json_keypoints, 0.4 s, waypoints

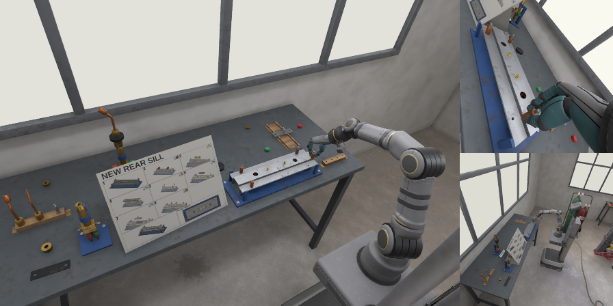R 527 -63 132, 3 1 -100, 87 49 3, 6, tips 12 28 105, 20 46 106, 5 47 105. Base. Camera -88 748 960, 63 -39 -67, -48 -88 7
{"arm": {"points": [523.8, -64.0, 252.1, 515.9, -69.0, 131.7, 538.3, -56.4, 132.5], "thumb": [12.5, 28.2, 104.5], "index": [20.1, 46.1, 106.1], "middle": [4.6, 47.0, 105.5]}, "base": [0.0, 0.0, 0.000]}

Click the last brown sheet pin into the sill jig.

{"arm": {"points": [523.3, -57.6, 228.4, 517.8, -61.0, 108.1, 535.2, -51.1, 108.7], "thumb": [14.9, 39.3, 101.3], "index": [18.1, 38.8, 103.6], "middle": [4.6, 41.9, 103.3]}, "base": [0.0, 0.1, 0.000]}
